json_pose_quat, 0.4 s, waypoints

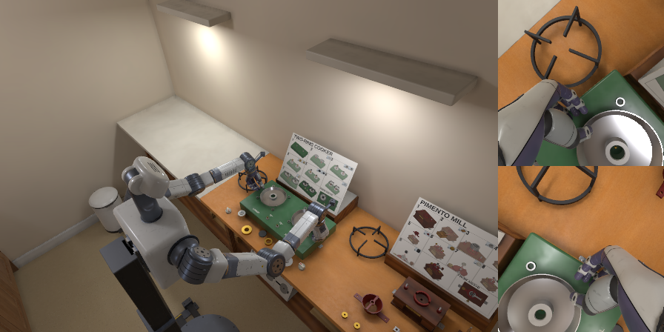R 699 -207 962, 14 64 -76, 4 -77 -64, 22, tips 15 29 124, 20 64 126, 4 69 125, -12 63 121, -27 66 109. L 716 215 962, 9 -60 -79, -15 -80 58, 22, tips 15 -29 125, 21 -64 126, 3 -69 125, -13 -64 121, -27 -66 109. Base. Camera -112 -878 2323, 43 62 -66, 76 -64 -11
{"right": {"position": [0.699, -0.207, 0.962], "rotation": [0.339, -0.938, 0.003, -0.071], "gripper": 0.022, "thumb": [0.015, 0.029, 0.124], "index": [0.020, 0.064, 0.126], "middle": [0.004, 0.069, 0.125], "ring": [-0.012, 0.063, 0.121], "little": [-0.027, 0.066, 0.109]}, "left": {"position": [0.716, 0.215, 0.962], "rotation": [0.313, 0.946, -0.058, 0.068], "gripper": 0.022, "thumb": [0.015, -0.029, 0.125], "index": [0.021, -0.064, 0.126], "middle": [0.003, -0.069, 0.125], "ring": [-0.013, -0.064, 0.121], "little": [-0.027, -0.066, 0.109]}, "base": [0.000, 0.000, 0.000]}

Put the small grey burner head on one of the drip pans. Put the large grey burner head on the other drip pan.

{"right": {"position": [0.673, -0.203, 0.983], "rotation": [0.309, -0.937, -0.107, -0.118], "gripper": 0.020, "index": [0.021, 0.064, 0.126], "middle": [0.004, 0.064, 0.125], "ring": [-0.012, 0.064, 0.122], "little": [-0.028, 0.066, 0.109]}, "left": {"position": [0.692, 0.209, 0.975], "rotation": [0.228, 0.960, -0.063, 0.150], "gripper": 0.019, "thumb": [0.015, -0.030, 0.125], "index": [0.021, -0.064, 0.125], "middle": [0.004, -0.065, 0.125], "ring": [-0.013, -0.065, 0.122], "little": [-0.027, -0.067, 0.109]}}
